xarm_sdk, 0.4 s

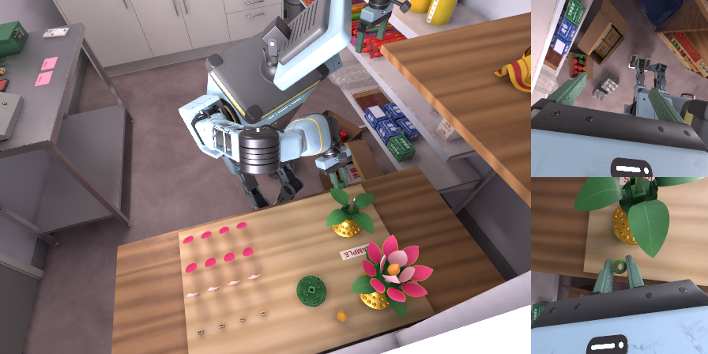R 452 -15 78, 54 -8 -84, -16 -99 0, 23. L 213 362 341, 0 0 -100, 0 -100 0, 110. Base. Camera 737 -523 890, -49 34 -81, 65 76 -7
right.set_servo_cartesian([452.5, -14.8, 78.4, 180.0, -33.0, -8.9])
right.set_gripper_position(177)
left.set_servo_cartesian([212.8, 362.1, 341.0, 180.0, 0.0, 0.0])
left.set_gripper_position(850)
base.move(0.0, 0.0, 0.0)

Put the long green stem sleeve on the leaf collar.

right.set_servo_cartesian([479.5, -32.5, 178.8, 180.1, -33.0, -21.2])
right.set_gripper_position(164)
